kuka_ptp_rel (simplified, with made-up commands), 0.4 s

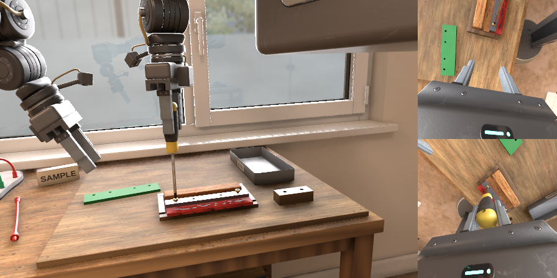R joints 98 -12 -107 76 -74 12 136, 495 71 941, 0 0 -100, 68 -73 0, 33. L joints 81 34 -92 73 -72 22 19, 559 220 885, -18 -45 -88, -93 36 0, 56. Torso joints 753. Camera -40 326 1048, 82 -52 -23, -54 -84 -5

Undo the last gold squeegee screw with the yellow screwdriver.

R: PTP_REL {A1 2.58, A2 -0.38, A3 -4.55, A4 1.24, A5 5.03, A6 3.11, A7 -32.04}
R: GRIP(1.1)
L: PTP_REL {A1 0.03, A2 -0.07, A3 -0.02, A4 -0.07, A5 -0.03, A6 0.03, A7 0.00}
